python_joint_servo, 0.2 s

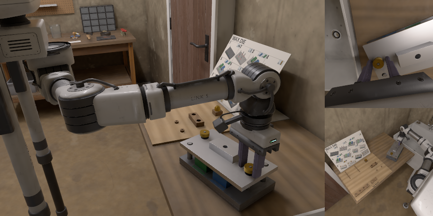R joints 84 96 -87 76 95 -94 165, 661 -438 98, 0 0 -100, -11 99 0, 37. Torso joints 612. Base. Camera 305 -868 519, 28 86 -43, 94 -33 -5
arm.servo_j([1.472, 1.679, -1.527, 1.326, 1.663, -1.639, 2.888])
arm.gripper.move(0.037)
torso.move(0.612)
base.move(0.000, 0.000, 0.000)

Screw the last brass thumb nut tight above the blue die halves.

arm.servo_j([1.472, 1.678, -1.526, 1.326, 1.662, -1.640, 2.870])
